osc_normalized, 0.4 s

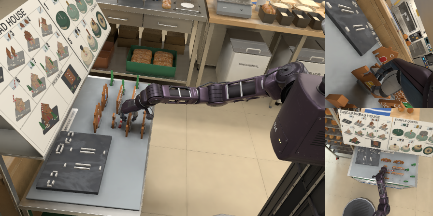R 619 -232 70, 1 -26 -97, 100 5 0, 20, tips 13 22 105, 19 55 106, 5 55 106, -8 34 56, -18 33 50. Base. Camera 476 621 855, 1 -77 -63, -99 -10 11

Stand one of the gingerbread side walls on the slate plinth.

[0.003, -0.026, -0.104, 0.010, -0.004, 0.007, 0.59, 0.001, 0.012, -0.001, 0.006, 0.000, -0.001, 0.000, -0.005, 0.002, -0.001, 0.000, -0.009, 0.000, 0.000, 0.000, 0.000, 0.000, 0.000]
